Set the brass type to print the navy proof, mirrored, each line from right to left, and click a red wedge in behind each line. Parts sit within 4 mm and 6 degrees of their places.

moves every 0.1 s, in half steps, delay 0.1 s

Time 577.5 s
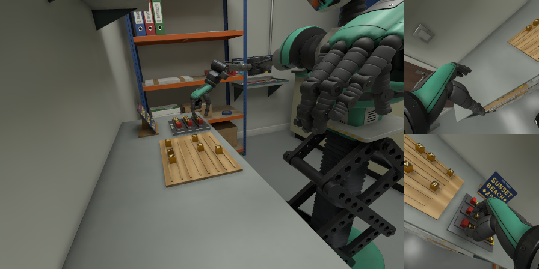C522 R494560465498600500404498473019t515524624i515571625m507544569r490540561l478540556e573520537 L546522311500600500598500520096t515512623i521394624m504394625r488393622l472396602e648500293

R533412567499500497500m499500503r500500502
R536424578499500497500r500500502
R535436575r500500502e589396511
R529452561m500500501r500500502
R521468542
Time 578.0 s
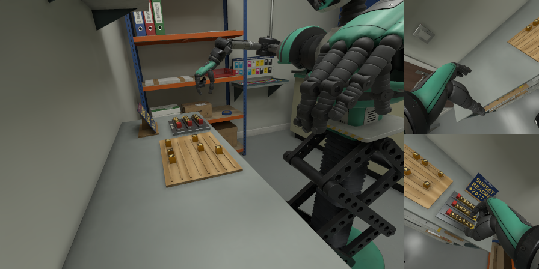C522 R501539481499600500404499473018t515524625i515570625m506544574r490540565l479539559e590496542 L546522312500600500598500520096t515512623i521394624m504394625r488393622l472396602e648500293

R510486523
hold
hold
hold
hold
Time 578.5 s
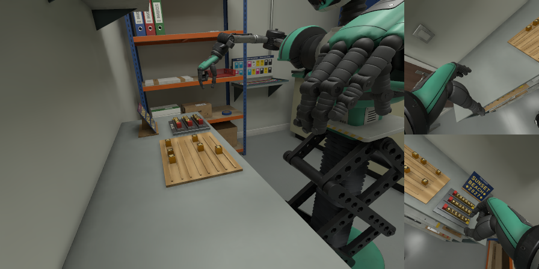C522 R504535487499600500404499473018t515524625i515570625m506544574r490540566l479539560e597490542 L546522312500600500598500520096t515512623i521394624m504394625r488393622l472396602e648499293

hold
hold
hold
hold
hold
